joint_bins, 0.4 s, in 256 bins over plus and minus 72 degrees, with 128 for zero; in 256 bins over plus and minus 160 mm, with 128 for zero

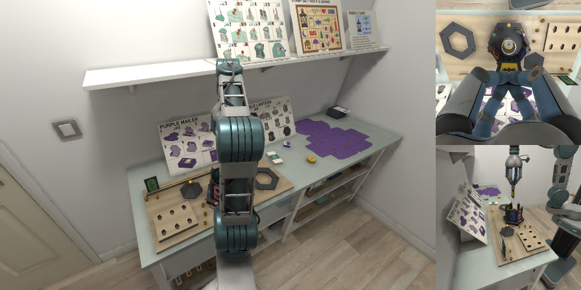R joints 38 -2 2 80 2 98 -71, 451 -296 349, 1 0 -100, 84 55 0, 4, tips 0 -11 157, 12 0 156, 0 12 156, -11 0 157. Torso joints 583. Base. Camera 8 107 752, 63 -52 -58, -64 -77 0

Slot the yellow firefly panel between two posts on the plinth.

135 125 106 158 129 120 122 0 128 128 128 128 128 128 128 128 128 128 128 128 128 128 128 128
